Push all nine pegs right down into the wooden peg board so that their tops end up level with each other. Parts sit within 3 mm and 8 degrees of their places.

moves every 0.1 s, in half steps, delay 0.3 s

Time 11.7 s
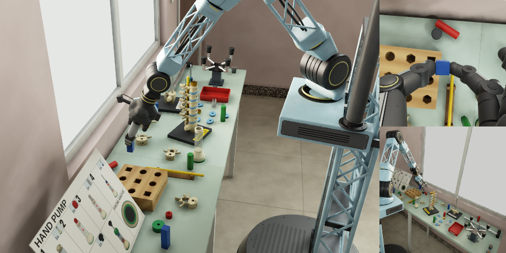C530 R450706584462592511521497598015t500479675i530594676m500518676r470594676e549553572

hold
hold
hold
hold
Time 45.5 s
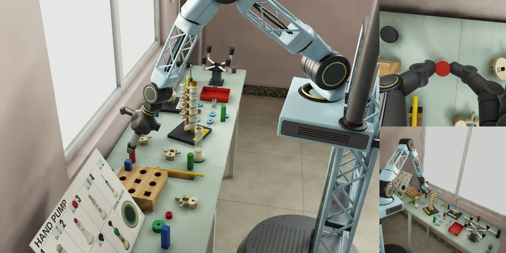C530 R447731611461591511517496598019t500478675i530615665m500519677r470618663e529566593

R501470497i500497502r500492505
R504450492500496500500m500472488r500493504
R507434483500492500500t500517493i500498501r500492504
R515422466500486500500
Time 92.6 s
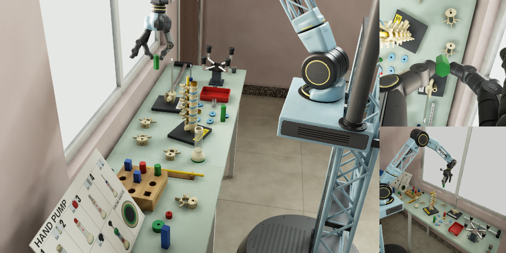C530 R467663680494598480400496509016t500479675i530597676m500518677r470594677e567541653

R496534392500518500500
R495532390498518501500
R496530392498518501500
R494528393500518500500
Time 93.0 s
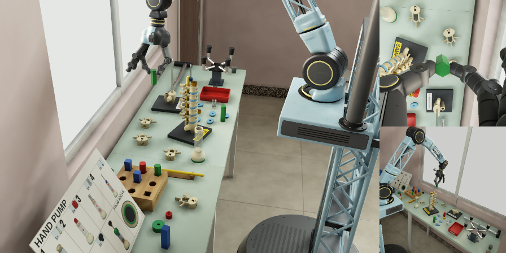C530 R466670656491598481403496522016t500479675i530597676m500518677r470594677e566538643

R493526389500518500500
R493524389500518500500
R493522389499518503500
R491520390499516503500
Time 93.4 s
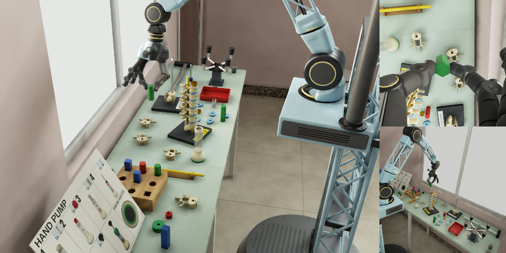C530 R465677633489598482406496535016t500479675i530597676m500518677r470594677e563537634

R488518388500516500500
R486518389500516500500
R486518389500516500500
R487518391498514501500
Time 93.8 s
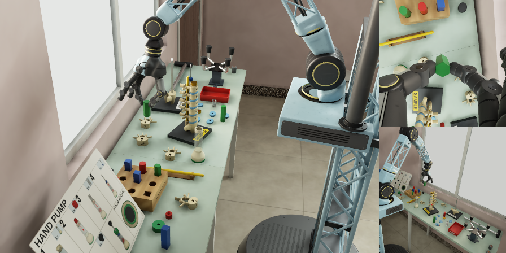C530 R463682609486598484412496547016t500479675i530597676m500518677r470594677e560538623

R486518389498514501500
R485522392501514502500
R485526390501514502500
R484536394500512500500
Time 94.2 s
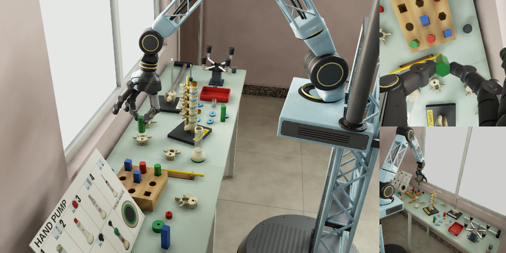C530 R460686585485598485418496557016t500479675i530597676m500518677r470594677e555540609

R484546402500512500500
R485562419499512503500
R489572437499510503500
R495566464498506501500
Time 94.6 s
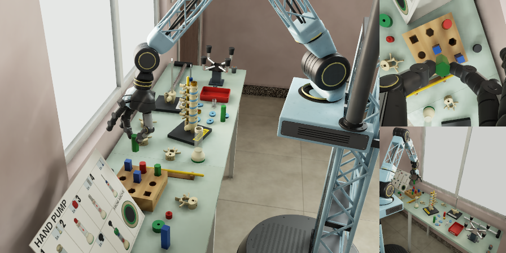C530 R456692562484598487424496565016t500479675i530597676m500518677r470594677e550545594

R498548486500504500500
R500524500
hold
hold
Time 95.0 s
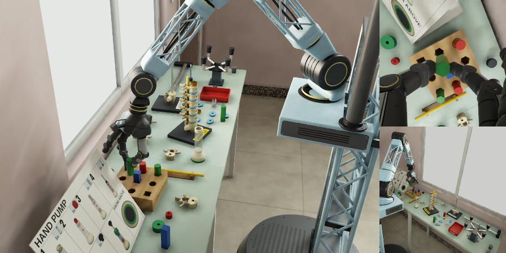C530 R454706548483598488429496570016t500479675i530597676m500518677r470594677e543554583

hold
hold
R502516499
R503534497500498500500
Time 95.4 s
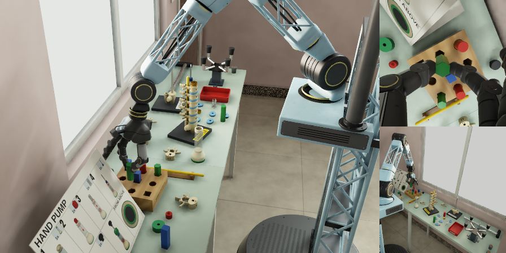C530 R454709548483598489430496571016t500479675i530597676m500518677r470594677e541556582

R501548497
R500550500
R503540501
R500526500
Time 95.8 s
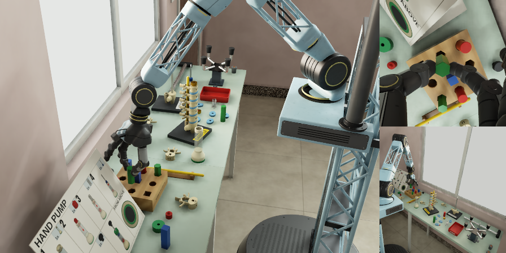C530 R454714548483598489429496570016t500479675i530597676m500518677r470594677e540558581

R502520499
R500520500
R500524500
R500528500
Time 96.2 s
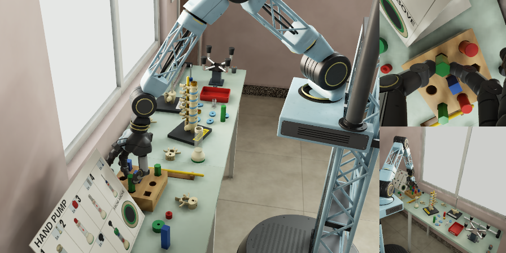C530 R454722548483598489429496570016t500479675i530597676m500518677r470594677e535563580

R501528502
R500524500
hold
R503508501
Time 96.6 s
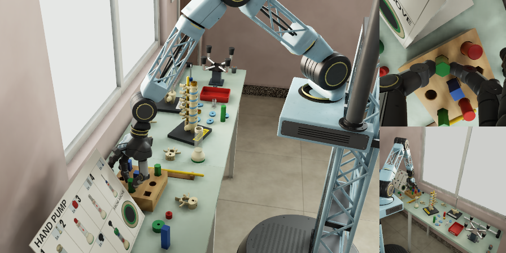C530 R454726548483598488429496570016t500479675i530597676m500518677r470594677e533566579

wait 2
R502504499t500511496m500483494
R502500499t500501500m500499500
R502490499t500499500m500501500
R504478499
R509466495t500499499m500499499
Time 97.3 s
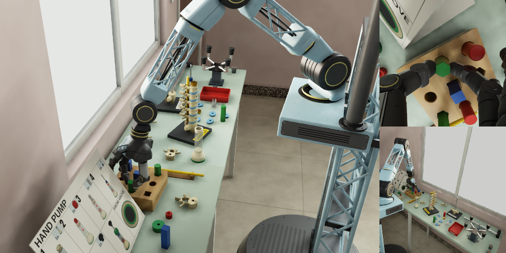C530 R454728548482598488429496570017t500479675i530597676m500519677r470594677e532567579

R517458488m500499499
R538454474499494503500t500495500i500502499m500504500r500502499
R556450457495490504500t500490501i500514492m500509501r500516492
R574456448493488504500t500487501i500517490m500513501r500523487
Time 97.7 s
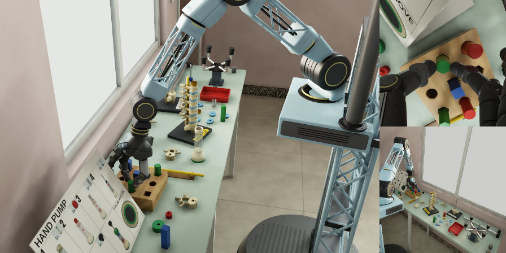C530 R455724547483598488429496570020t500478675i530597676m500521677r470594677e535564579

R579466444494486506500t500489501i500516490m500511501r500522486
R580474440494484506500i500514490r500515489
R577478432491482505500i500511491r500506495
R564488423491482505500t500498500i500508493r500505496
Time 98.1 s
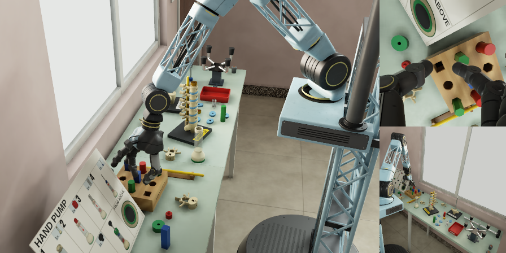C530 R466714539481597484425496566035t500470675i530608670m500528678r470608670e544554579

R551502415491482505500i500504496m500501500r500505496
R536520407491482505500i500505496
R523532405489484504500t500499500
R510540411490486503500r500502498
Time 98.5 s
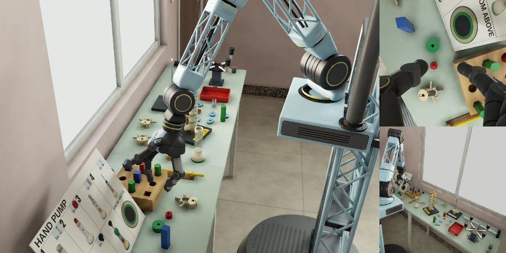C530 R481709524478595477418495557048t500464676i530621661m500535678r470620661e552548578

R503544422492488502500i500501499
R504540444494492502500
R499532471r500503497
R499518490
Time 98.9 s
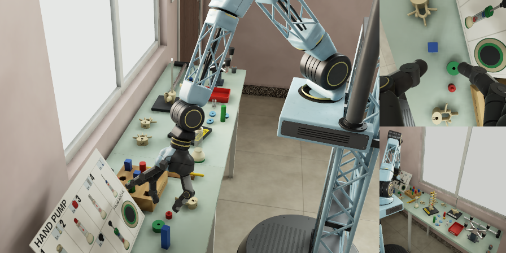C530 R487715505479592468412496547049t500463676i530624657m500535678r470623659e547554573

hold
R500500500
hold
Rt500501500m500498500r500502498
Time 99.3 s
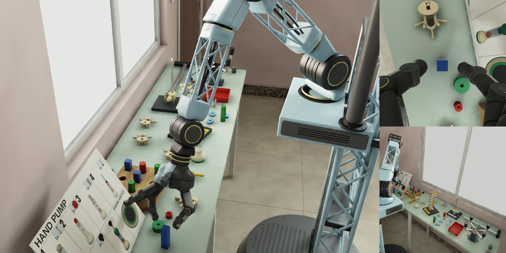C530 R487722496479592466410496544050t500462676i530625657m500535678r470623659e542561568

R499510503t500505500m500494500
R499520503500498500500t500508500m500491500
R499528503t500511500m500489500
R499532503498496501500t500512500m500489500
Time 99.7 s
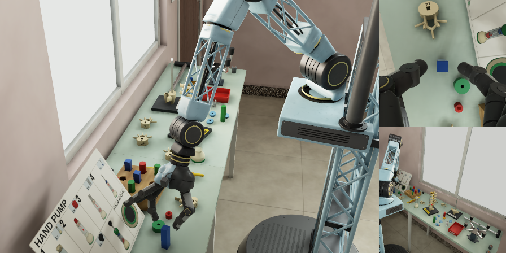C530 R487722496479591465410496544049t500462676i530625657m500535678r470622659e542561569

R501530502t500512500m500489500
R499524503500500500500t500505500m500494500
R499514498t500505500m500496500
R502506499t500503499i500499501m500492497
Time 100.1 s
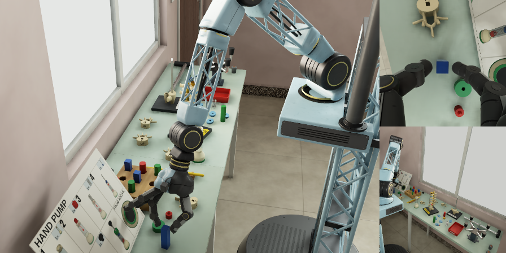C530 R487727496480591465409496542028t500472676i530625657m500524678r470622660e538565569

Rt500511496i500495504m500480492r500499500
Rt500517493i500493506m500471486r500495504
Rt500516493i500493506m500474488r500493506
Ri500492506m500475489r500494505
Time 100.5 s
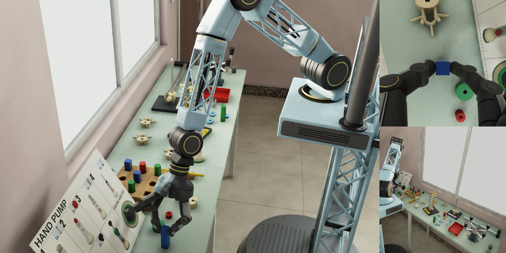C530 R487731496480591465409496542018t500478676i530624657m500520679r470621660e536567568

Rt500515494i500492506m500476490r500495503
R501486502i500492506r500496503
R500472506i500492505r500498501
R495456516500508500500i500492505m500476490r500501499
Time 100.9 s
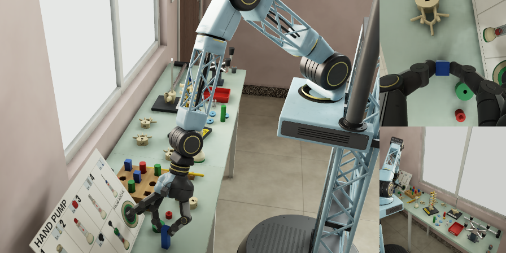C530 R487731497480591465409496542016t500479675i530617664m500518678r470613667e536567568

R491448524500516500500
R489448531500526500500t500514495i500494503m500477490r500497502
R488454537500532500500r500495503
R488462537500536500500i500496502
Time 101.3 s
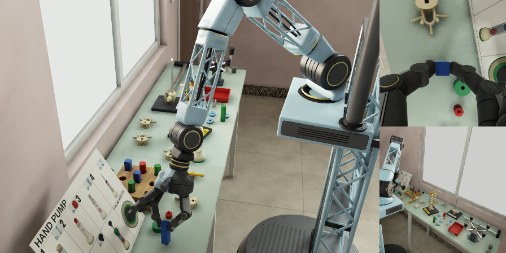C530 R486726498479591465410496544016t500479675i530606671m500518678r470607670e539563570

R486466536500536500500i500495502r500498501
R488470535502536499500r500498501
R488470535502536499500
R488472535503536501500i500497501r500498501
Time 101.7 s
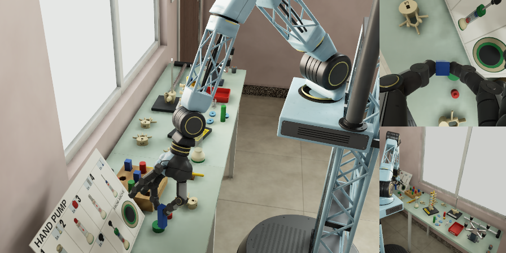C530 R483716506472591470422497563016t500479675i530601674m500518678r470604673e549554568

R488474535501536502500
R489474533500536500500
R487474533502536499500r500498501
R489474533502536499500e556500445
